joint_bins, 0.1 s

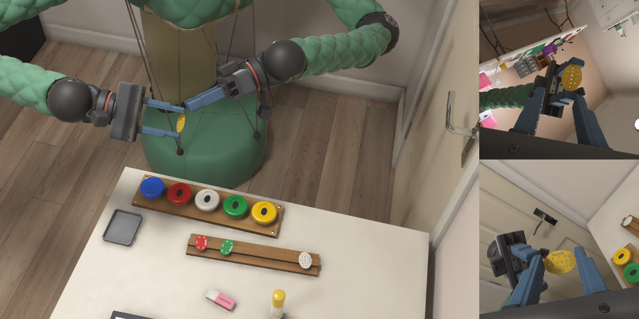R joints -36 86 45 116 144 -30 -10, 697 -476 293, 66 73 -16, 46 -57 -68, 39. L joints 73 1 -61 89 101 -42 -70, 684 -428 303, -17 -97 -19, 71 -25 65, 36. Torso joints 511. Camera 1370 -812 1101, -51 37 -78, 58 81 1

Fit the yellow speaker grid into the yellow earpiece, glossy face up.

129 122 129 132 134 134 129 82 127 127 127 129 126 135 137 84 128
